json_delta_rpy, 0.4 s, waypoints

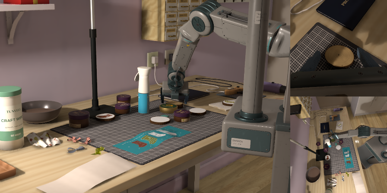R 566 546 32, 64 21 -74, 29 -96 -2, 93. Camera -1199 56 516, 91 33 -25, 34 -94 1

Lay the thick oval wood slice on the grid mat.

{"arm": {"position": {"x": -0.5, "y": 0.6, "z": -11.0}, "rotation": {"roll": 0.1, "pitch": -0.1, "yaw": 0.0}}}
